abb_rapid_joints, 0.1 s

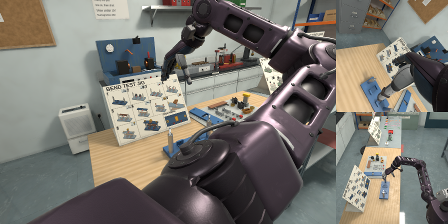R joints 57 112 -25 106 109 -81 6, 321 -443 347, 0 0 -100, 100 0 0, 81, tips 13 -10 103, 18 89 104, 3 90 105, -11 90 102, -24 88 86. Torso joints 655. Base. Camera 22 -44 472, 59 -69 -43, -78 -62 -6
MoveAbsJ [57.1,111.9,-25.4,106.0,108.8,-80.9,5.9], vmax, fine, tool0;
g_MoveTo 80.6;
Set_thumb [12.5,-10.3,103.3];
Set_index [17.8,89.0,104.3];
Set_middle [3.3,89.5,105.3];
Set_ring [-10.5,89.9,102.2];
Set_little [-23.7,87.8,85.8];
Set_torso [655.0];
Set_base [0.0,0.0,0.0];

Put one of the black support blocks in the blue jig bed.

MoveAbsJ [57.4,112.0,-26.0,105.6,108.9,-80.7,5.4], vmax, fine, tool0;
Set_base [-4.7,-8.6,0.1];
